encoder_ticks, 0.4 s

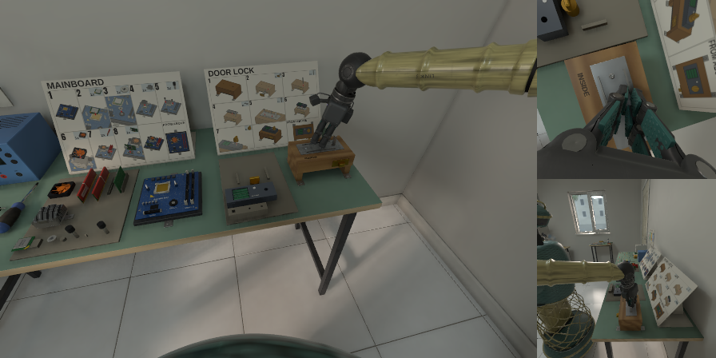R joints 118 30 60 92 122 62 -30, 813 -48 910, 5 26 -96, 98 -19 0, 8. Torso joints 489. Camera 132 12 1343, 73 12 -68, 16 -99 0
3390,2394,2731,3095,3438,2754,1712,8,489

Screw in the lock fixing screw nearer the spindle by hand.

3492,2334,2595,3140,3398,2646,2262,0,488
